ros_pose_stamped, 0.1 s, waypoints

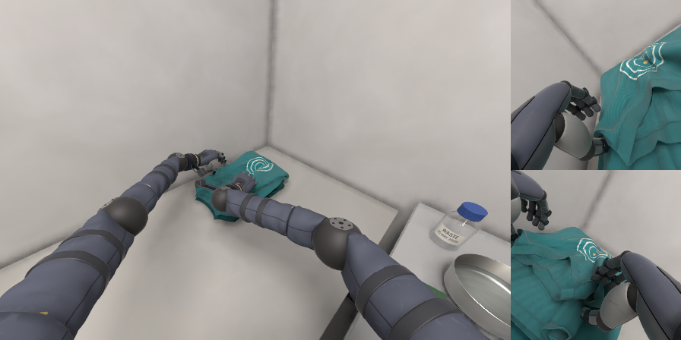R 689 147 898, 47 5 -88, 85 -30 43, 44, tips 15 17 124, 21 76 125, 4 76 126, -13 77 122, -28 79 110. L 824 279 900, 43 -21 -88, -76 44 -48, 42, tips 15 -19 124, 21 -75 125, 4 -76 125, -12 -76 122, -28 -78 110. Base. Head 8 36. Camera 137 12 1406, 80 11 -59, 14 -99 0
right_pose: {position: {x: 0.6894, y: 0.1472, z: 0.8980}, orientation: {x: 0.780, y: 0.578, z: 0.207, w: 0.123}}
right_gripper: {position: 0.0440}
right_thumb: {thumb_x: 0.0153, thumb_y: 0.0173, thumb_z: 0.1244}
right_index: {index_x: 0.0210, index_y: 0.0762, index_z: 0.1252}
right_middle: {middle_x: 0.0042, middle_y: 0.0764, middle_z: 0.1256}
right_ring: {ring_x: -0.0129, ring_y: 0.0767, ring_z: 0.1221}
right_little: {little_x: -0.0278, little_y: 0.0786, little_z: 0.1096}
left_pose: {position: {x: 0.8239, y: 0.2793, z: 0.9004}, orientation: {x: -0.488, y: 0.836, z: -0.207, w: 0.139}}
left_gripper: {position: 0.0419}
left_thumb: {thumb_x: 0.0147, thumb_y: -0.0187, thumb_z: 0.1243}
left_index: {index_x: 0.0209, index_y: -0.0754, index_z: 0.1250}
left_middle: {middle_x: 0.0038, middle_y: -0.0757, middle_z: 0.1251}
left_ring: {ring_x: -0.0123, ring_y: -0.0762, ring_z: 0.1218}
left_little: {little_x: -0.0277, little_y: -0.0779, little_z: 0.1096}
base: {forward: 0.0000, left: 0.0000, turn_left: 0.000}
head: {pan: 0.140, tilt: 0.628}

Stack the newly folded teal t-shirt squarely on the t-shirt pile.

right_pose: {position: {x: 0.6922, y: 0.1464, z: 0.8974}, orientation: {x: 0.780, y: 0.577, z: 0.209, w: 0.122}}
right_gripper: {position: 0.0438}
right_thumb: {thumb_x: 0.0147, thumb_y: 0.0174, thumb_z: 0.1244}
right_index: {index_x: 0.0210, index_y: 0.0764, index_z: 0.1252}
right_ring: {ring_x: -0.0129, ring_y: 0.0759, ring_z: 0.1220}
right_little: {little_x: -0.0277, little_y: 0.0792, little_z: 0.1096}
left_pose: {position: {x: 0.8267, y: 0.2767, z: 0.8996}, orientation: {x: -0.488, y: 0.836, z: -0.206, w: 0.140}}
left_gripper: {position: 0.0427}
left_thumb: {thumb_x: 0.0146, thumb_y: -0.0188, thumb_z: 0.1243}
left_index: {index_x: 0.0208, index_y: -0.0746, index_z: 0.1250}
left_middle: {middle_x: 0.0038, middle_y: -0.0754, middle_z: 0.1251}
left_ring: {ring_x: -0.0123, ring_y: -0.0758, ring_z: 0.1218}
left_little: {little_x: -0.0277, little_y: -0.0780, little_z: 0.1096}
base: {forward: -0.0005, left: 0.0000, turn_left: 0.000}
head: {pan: 0.138, tilt: 0.628}
